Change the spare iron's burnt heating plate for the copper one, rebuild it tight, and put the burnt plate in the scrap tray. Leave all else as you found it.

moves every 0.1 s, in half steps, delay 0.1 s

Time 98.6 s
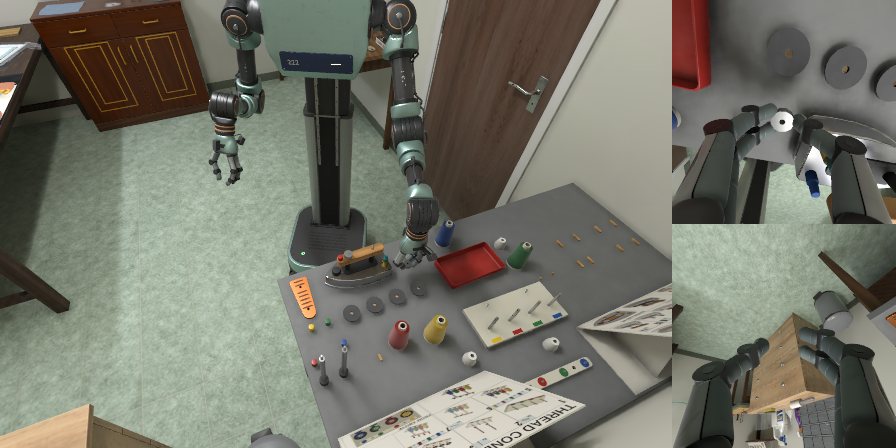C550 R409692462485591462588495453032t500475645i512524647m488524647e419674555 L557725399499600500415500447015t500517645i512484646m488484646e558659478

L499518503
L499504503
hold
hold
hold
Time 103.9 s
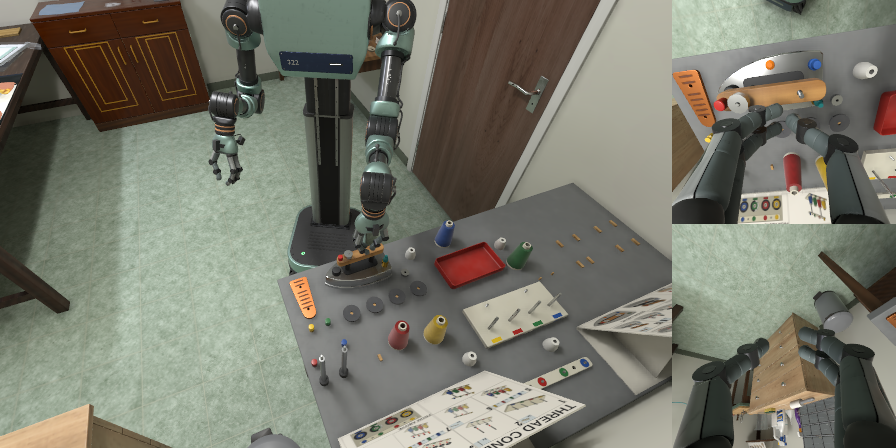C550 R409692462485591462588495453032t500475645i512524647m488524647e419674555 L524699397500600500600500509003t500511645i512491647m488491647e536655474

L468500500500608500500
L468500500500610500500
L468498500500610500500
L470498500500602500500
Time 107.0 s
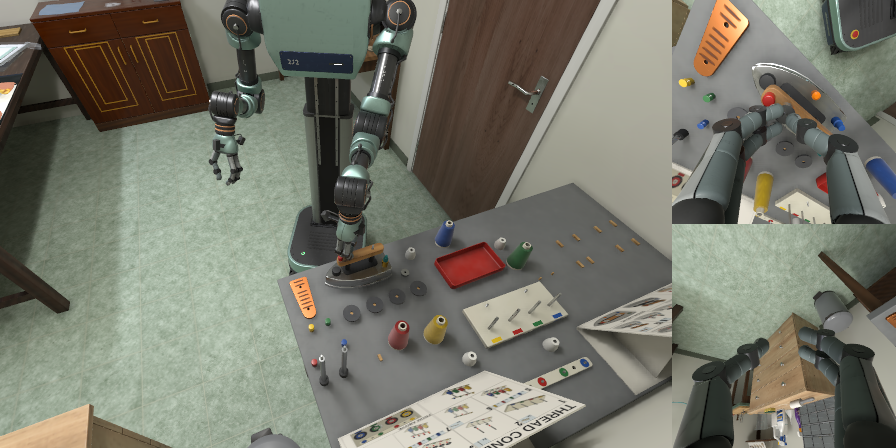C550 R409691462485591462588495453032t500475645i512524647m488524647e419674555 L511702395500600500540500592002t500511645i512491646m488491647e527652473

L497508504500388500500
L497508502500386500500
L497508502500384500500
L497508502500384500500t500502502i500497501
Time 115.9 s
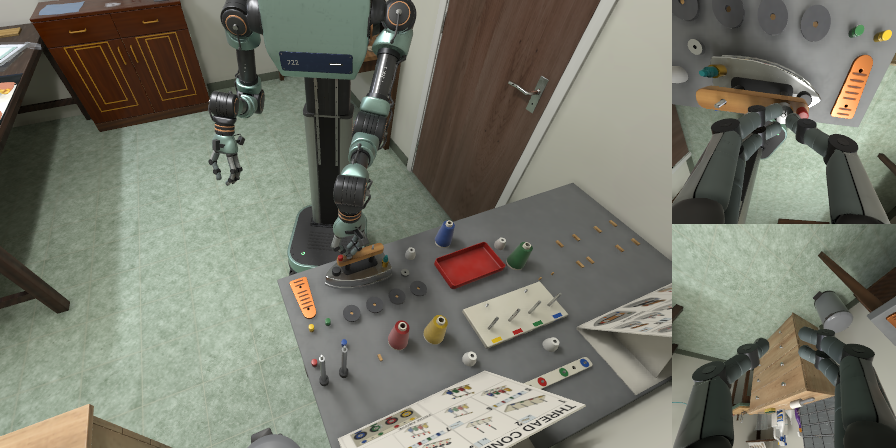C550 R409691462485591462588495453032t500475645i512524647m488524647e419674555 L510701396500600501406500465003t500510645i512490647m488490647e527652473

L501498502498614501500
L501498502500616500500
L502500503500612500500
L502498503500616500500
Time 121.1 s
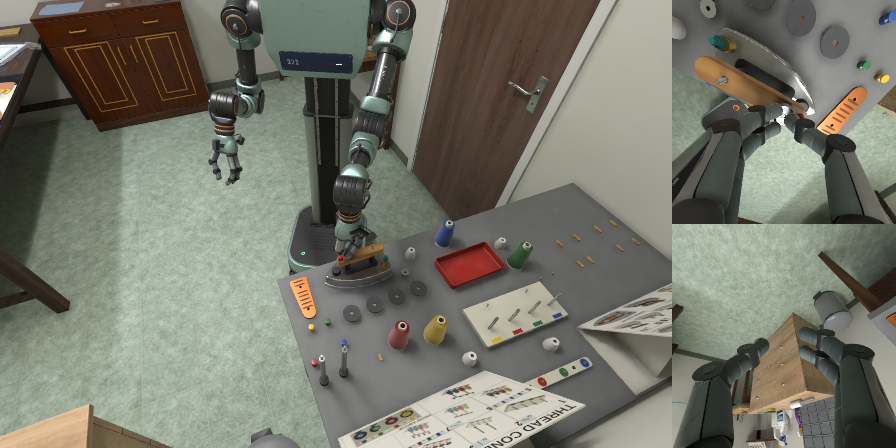C550 R409692462485591462588495453032t500475645i512524647m488524647e419674555 L510701396500600500442500419002t500509645i512490647m488490647e527652473

L501508502500486500500t500505502
Lm500502500
Lt500506502
L501504502
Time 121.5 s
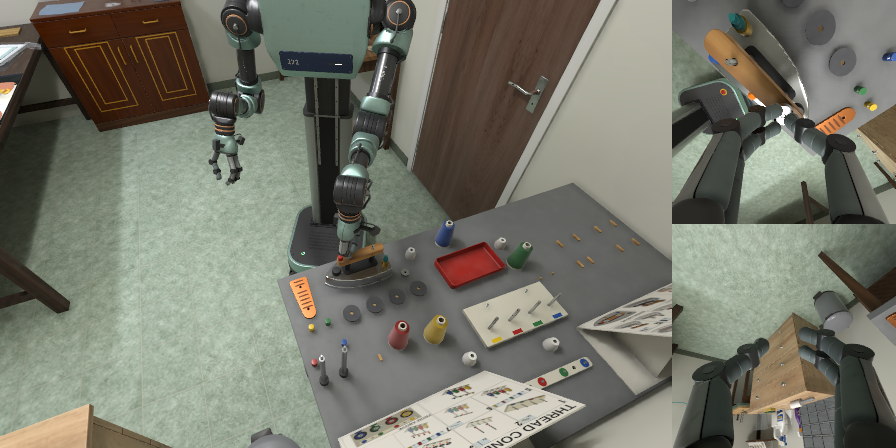C550 R409691462485591462588495453032t500475645i512524647m488524647e419674555 L510701396500600500459500409002t500509645i512490647m488490647e527652473

L501496502
L501494502500524500500
L501494502500568500500t500502500
L502496503500602500500t500498499m500499500
L502496503500614500500t500497498
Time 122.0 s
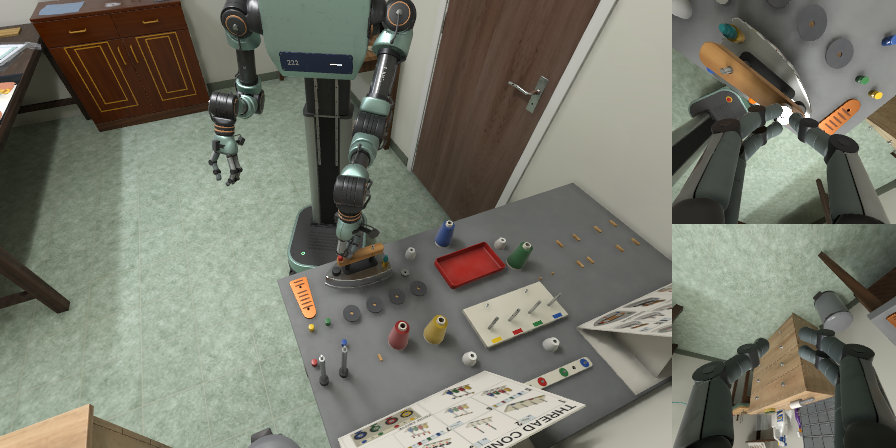C550 R409692462485591463588495453032t500475645i512524647m488524647e419674555 L510701395500600500440500420006t500514647i512490647m488491647e527652473

L502498503500614500500t500497499
L501498502500612500500
L501498502500614500500
L501498502500616500500
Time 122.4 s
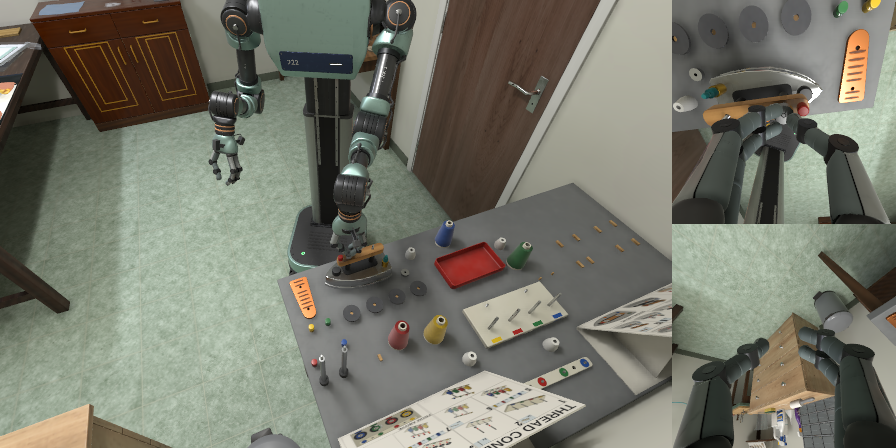C550 R409692462485591462588495453032t500475645i512524647m488524647e419674555 L511700396500600500400500503003t500511646i512490647m488490647e527652473

L501498502500614500500
L501498502500612500500
L501498502500616500500
L501498502501614502500
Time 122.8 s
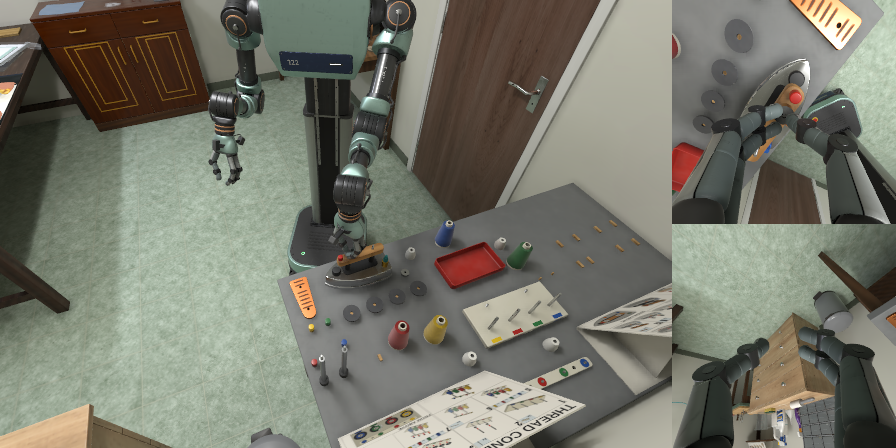C550 R409692462485591462588495453032t500475645i512524647m488524647e419674555 L511700396500600500437500577003t500511646i512490647m488490647e527652473

L501498502501612502500
L501498502500614500500
L502498503500616500500
L500498504500614500500
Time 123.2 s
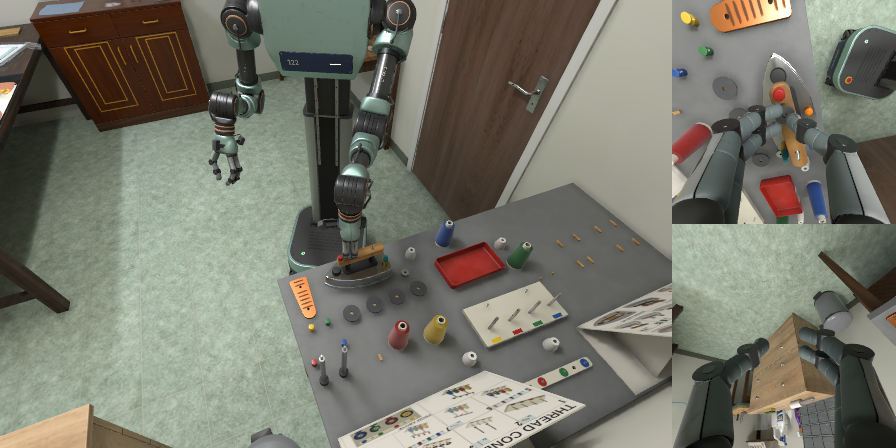C550 R409692462485591462588495453032t500475645i512524647m488524647e419674555 L511700395500600500505500600003t500511646i512490647m488490647e527652473

L501498502500614500500
L501498502500612500500
L501498502500614500500
L501498502500612500500
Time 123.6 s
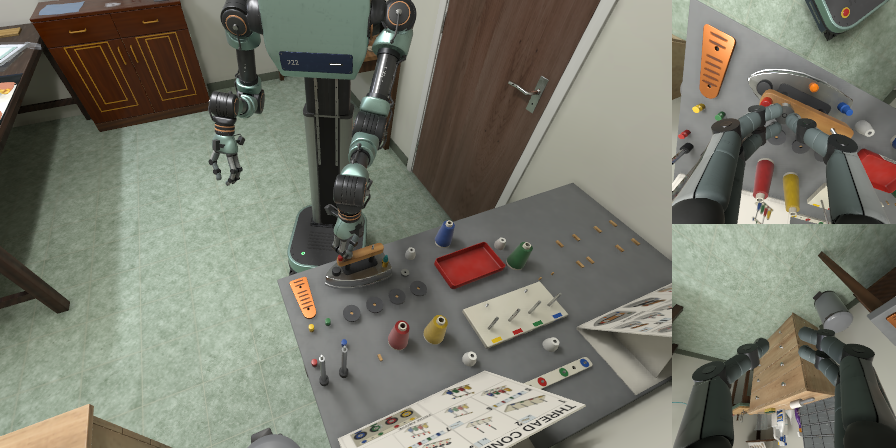C550 R409692462485591462588495453032t500475645i512524647m488524647e419674555 L510700396500600500579500561003t500511646i512490647m488490647e527652473

L501498502501612502500
L501498502501614502500
L501498502500612500500
L501498502498612501500
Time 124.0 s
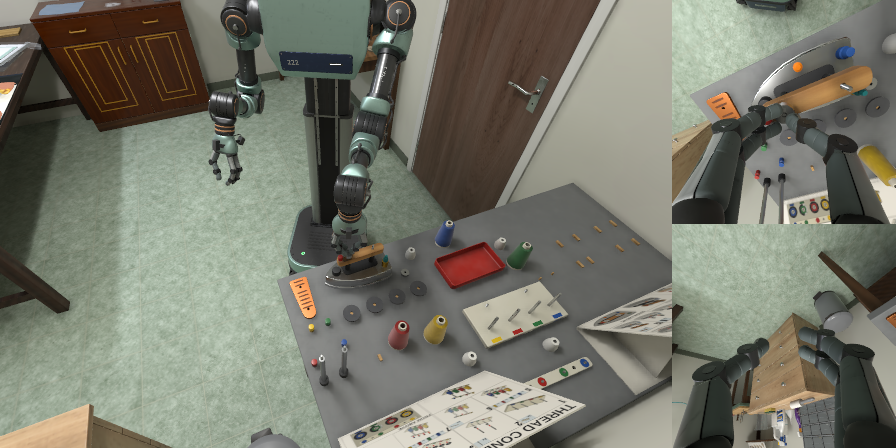C550 R409692462485591462588495453032t500475645i512524647m488524647e419674555 L510700396500600501598500481003t500511646i512490647m488490647e527652473

L501498502498614501500
L502498503500614500500
L502498503500616500500
L501500502500600500500
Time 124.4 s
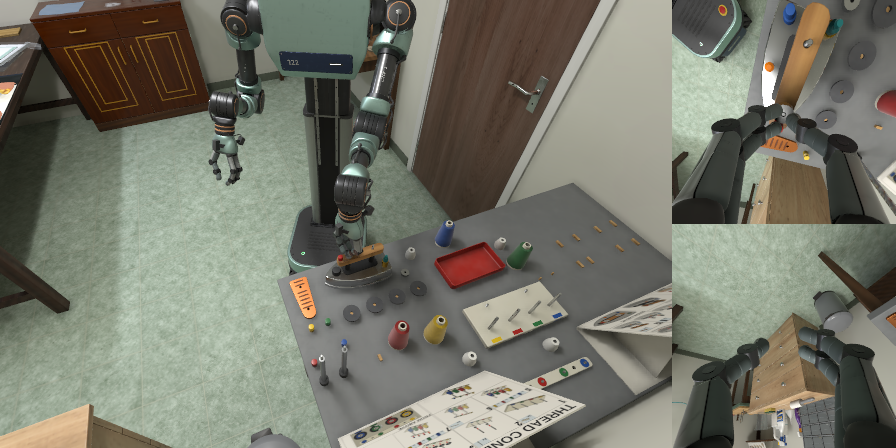C550 R409692462485591462588495453032t500475645i512524647m488524647e419674555 L511700396500600500551500414003t500511646i512490647m488490647e527652473

L501508502500556500500
L501512502500504500500
L501508502500446500500
L500508504500404500500
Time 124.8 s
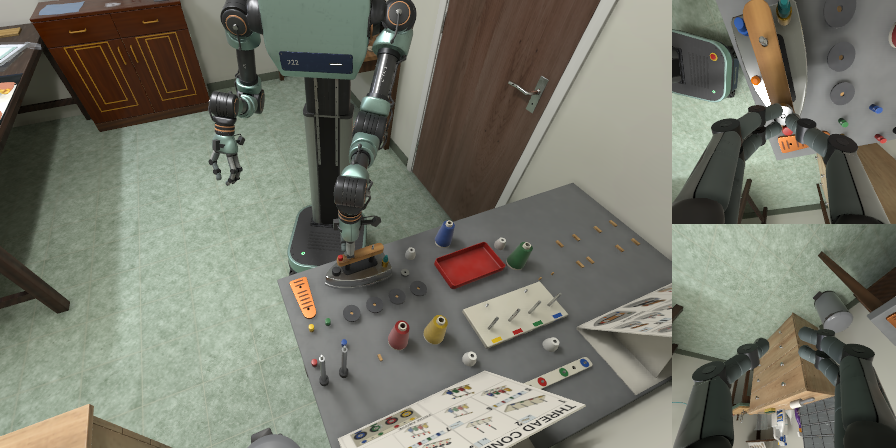C550 R409691462485591462588495453032t500475645i512524647m488524647e419674555 L511701395500600500511500401003t500510645i512490647m488490647e527652473

L502508503500388500500
L502506503500384500500
L500506504502382499500
L500506504503382501500t500501500
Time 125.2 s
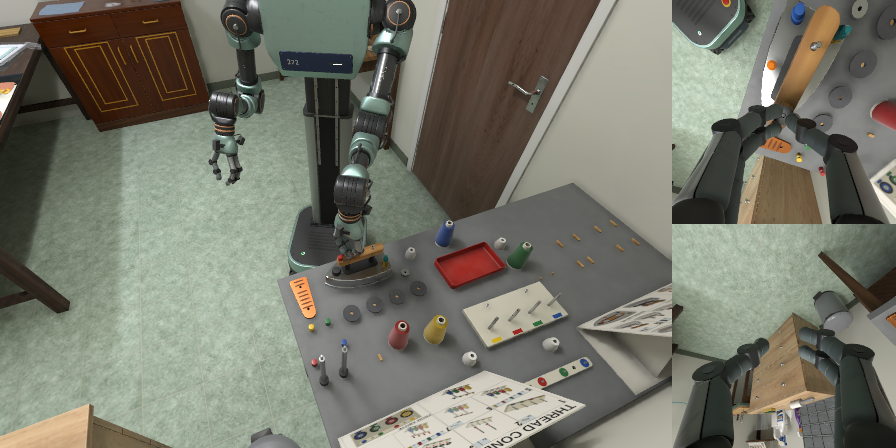C550 R409692462485591462588495453032t500475645i512524647m488524647e419674555 L511701395500600499575499434002t500510645i512491646m488490647e527652473

L500506504501386502500
L500506504500384500500
L500506504500384500500
L502506503500384500500t500499500i500498501
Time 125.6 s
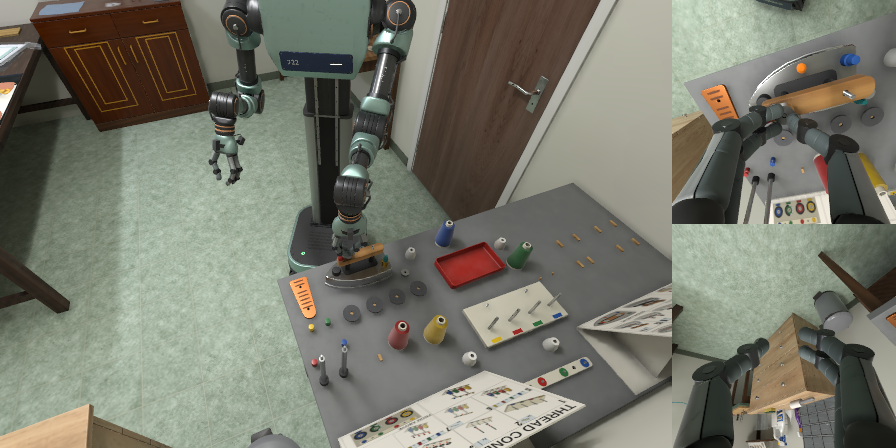C550 R409692462485591462588495453032t500475645i512524647m488524647e419674555 L510701395500600500597500525003t500512646i512492646m488491646e527652473

L502506503501384502500
L502506503501384502500t500498500m500499501
L500506504502384499500i500497501
L500506504502384499500t500497499
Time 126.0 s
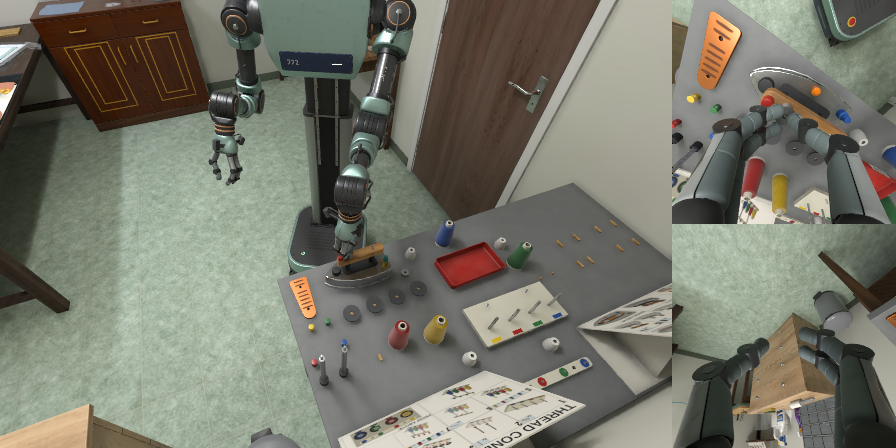C550 R409692462485591462588495453032t500475645i512524647m488524647e419674555 L511701395500600500554501584004t500512646i512492646m488491646e527652473

L500506504501384502500i500496502
L499506503501384502500t500497499
L499506503500384500500
L499506503500384500500t500496499i500496502
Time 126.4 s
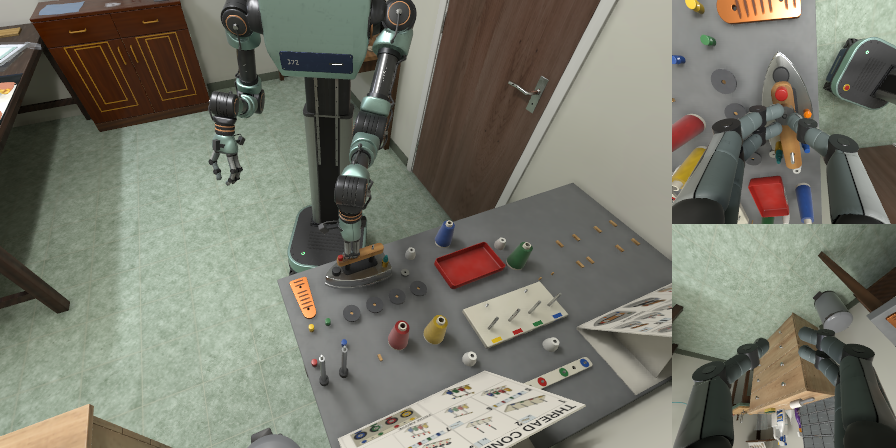C550 R409692462485591462588495453032t500475645i512524647m488524647e419674555 L511701396500600500473500596004t500512646i512492646m488491646e527652473

L499506503500384500500
L499506503501384502500i500496502
L501506502501386502500t500496498m500500501
L501506502500384500500i500496501
